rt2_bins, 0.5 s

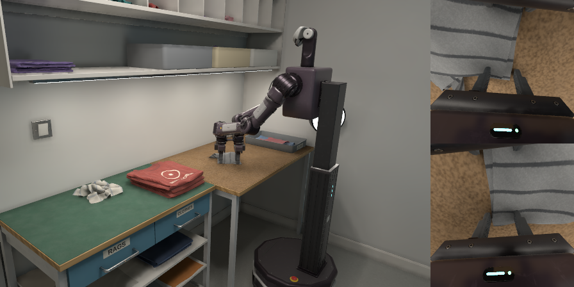R 462 12 818, 2 -3 -100, 63 -78 4, 46. L 551 82 818, 1 -2 -100, -63 78 -2, 46. Base. Camera -608 1735 1517, 57 -78 -28, -80 -60 3

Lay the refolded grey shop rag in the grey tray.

0 127 127 122 128 128 128 149 128 128 118 128 128 128 148 128 128 128
